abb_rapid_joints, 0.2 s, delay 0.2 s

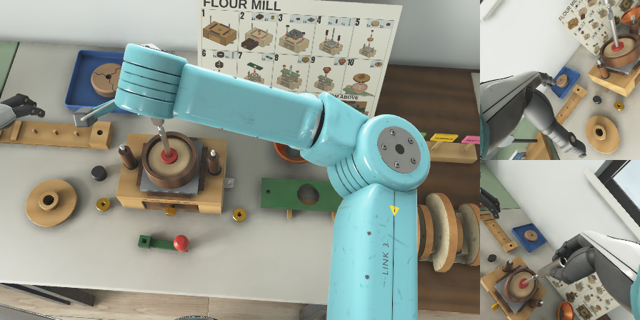R joints 92 13 -72 101 56 -93 67, 479 30 344, 2 3 -100, 97 26 2, 13, tips 15 33 124, 24 61 125, 6 61 125. L joints 69 75 -68 129 61 -64 42, 429 281 232, 0 0 -100, -97 26 0, 96, tips 16 26 115, 21 -120 116, 4 -120 117. Torso joints 408. Base. Camera 119 -123 918, 42 1 -91, 6 -100 2
T_ROB_R: MoveAbsJ [92.2,12.9,-71.9,101.0,56.2,-93.0,67.1], vmax, fine, tool0;
T_ROB_R: g_MoveTo 12.9;
T_ROB_R: Set_thumb [15.1,32.9,124.2];
T_ROB_R: Set_index [24.4,61.0,125.1];
T_ROB_R: Set_middle [5.8,60.6,125.2];
T_ROB_L: MoveAbsJ [69.4,75.3,-67.7,128.8,60.8,-64.1,42.3], vmax, fine, tool0;
T_ROB_L: g_MoveTo 96.0;
T_ROB_L: Set_thumb [15.6,26.5,115.0];
T_ROB_L: Set_index [20.9,-120.1,115.6];
T_ROB_L: Set_middle [4.2,-120.3,116.6];
Set_torso [408.0];
Set_base [0.0,0.0,0.0];

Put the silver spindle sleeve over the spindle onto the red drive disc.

T_ROB_R: MoveAbsJ [91.4,12.8,-72.5,101.1,55.8,-92.9,67.1], vmax, fine, tool0;
T_ROB_R: g_MoveTo 0.0;
T_ROB_R: Set_thumb [16.7,51.1,118.1];
T_ROB_R: Set_index [22.3,50.5,121.4];
T_ROB_R: Set_middle [5.4,52.4,121.9];
T_ROB_L: MoveAbsJ [69.4,75.3,-67.7,128.9,60.7,-64.0,42.4], vmax, fine, tool0;
T_ROB_L: Set_thumb [15.5,26.7,114.8];
T_ROB_L: Set_middle [4.3,-121.2,117.1];
Set_base [-0.1,0.0,0.0];
